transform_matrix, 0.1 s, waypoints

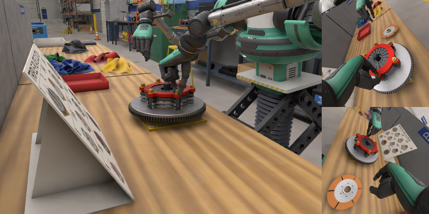R 422 -272 165, 0 0 -100, 49 87 0, 10, tips 15 29 125, 15 64 126, 6 44 75, -10 40 66, -22 39 59. L 448 81 118, 0 0 -100, -29 96 0, 1, tips 15 -35 124, 16 -58 125, 7 -45 63, -10 -42 56, -22 -42 51. Base. Camera 796 821 342, -35 -88 -32, -93 37 -1
right matrix: -0.869 0.494 -0.002 0.422 0.494 0.869 0.003 -0.272 0.003 0.001 -1.000 0.165; gripper: 0.010; thumb: 0.015 0.029 0.125; index: 0.015 0.064 0.126; middle: 0.006 0.044 0.075; ring: -0.010 0.040 0.066; little: -0.022 0.039 0.059
left matrix: -0.956 -0.294 -0.003 0.448 -0.294 0.956 -0.003 0.081 0.004 -0.002 -1.000 0.118; gripper: 0.001; thumb: 0.015 -0.035 0.124; index: 0.016 -0.058 0.125; middle: 0.007 -0.045 0.063; ring: -0.010 -0.042 0.056; little: -0.022 -0.042 0.051
base: 0.000 0.000 0.000

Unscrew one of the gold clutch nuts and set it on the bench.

right matrix: -0.864 0.504 -0.001 0.423 0.504 0.864 0.001 -0.273 0.001 0.000 -1.000 0.165; thumb: 0.015 0.030 0.125; middle: 0.006 0.043 0.075; ring: -0.010 0.040 0.067; little: -0.021 0.039 0.060
left matrix: -0.653 -0.757 -0.009 0.447 -0.757 0.654 -0.008 0.080 0.012 0.002 -1.000 0.119; gripper: 0.000; thumb: 0.017 -0.050 0.119; index: 0.018 -0.045 0.121; ring: -0.010 -0.044 0.056
base: 0.001 0.001 0.001
